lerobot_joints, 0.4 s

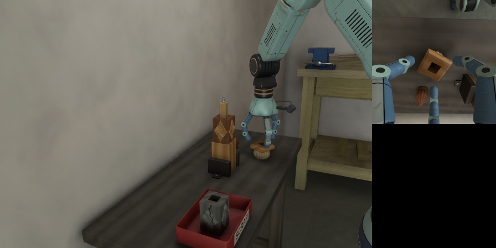R joints 49 26 108 13 40 -107, 285 -358 68, -1 1 -100, 65 76 0, 80, tips 0 -48 147, 41 24 146, -42 24 147. Torso joints 168. Camera 233 638 469, 29 -90 -33, -95 -29 -5
{"j1.pos": 49.1, "j2.pos": 26.2, "j3.pos": 107.5, "j4.pos": 12.5, "j5.pos": 40.3, "j6.pos": -107.4, "grip.pos": 56, "thumb_x.pos": 0.0, "thumb_y.pos": -48.3, "thumb_z.pos": 146.9, "index_x.pos": 41.4, "index_y.pos": 23.6, "index_z.pos": 146.3, "middle_x.pos": -41.7, "middle_y.pos": 23.9, "middle_z.pos": 146.6, "t1.pos": 167.9}

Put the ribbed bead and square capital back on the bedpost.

{"j1.pos": 48.3, "j2.pos": 31.0, "j3.pos": 108.1, "j4.pos": 14.0, "j5.pos": 34.9, "j6.pos": -109.1, "grip.pos": 57, "thumb_x.pos": 0.0, "thumb_y.pos": -48.5, "thumb_z.pos": 147.0, "index_x.pos": 41.0, "index_y.pos": 23.9, "index_z.pos": 146.3, "middle_x.pos": -41.2, "middle_y.pos": 24.5, "middle_z.pos": 146.6, "t1.pos": 167.9}
